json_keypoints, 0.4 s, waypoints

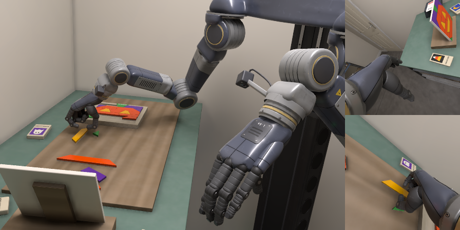R 464 -445 35, 0 1 -100, 72 -69 0, 14, tips 17 26 107, 17 68 107, 7 43 74, -10 40 66, -22 39 60. L 518 278 198, 0 0 -100, -100 0 0, 96, tips 15 12 123, 21 -106 124, 4 -106 125, -13 -107 122, -28 -104 102. Base. Camera 911 596 517, -58 -73 -35, -80 60 7
{"right": {"points": [463.8, -445.3, 155.3, 451.4, -432.8, 35.4, 476.0, -456.4, 35.2], "thumb": [16.9, 26.2, 106.9], "index": [17.2, 67.6, 107.4], "middle": [6.7, 43.1, 74.0], "ring": [-9.7, 40.1, 65.7], "little": [-21.6, 39.4, 59.8]}, "left": {"points": [518.0, 277.8, 318.1, 459.7, 277.6, 198.3, 575.7, 277.6, 198.0], "thumb": [15.1, 12.0, 123.1], "index": [21.1, -105.6, 124.2], "middle": [4.0, -106.2, 125.3], "ring": [-12.5, -106.9, 121.5], "little": [-28.1, -104.4, 102.2]}, "base": [0.0, 0.0, 0.000]}

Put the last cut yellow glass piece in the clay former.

{"right": {"points": [478.5, -443.4, 137.8, 466.7, -431.6, 17.8, 490.7, -456.0, 17.9], "thumb": [17.1, 25.5, 106.8], "index": [17.0, 67.6, 107.4], "middle": [6.6, 43.3, 73.5], "little": [-20.8, 39.5, 59.2]}, "left": {"points": [517.0, 277.8, 318.3, 458.8, 277.5, 198.4, 574.8, 277.5, 198.2]}, "base": [-0.2, 0.0, 0.000]}
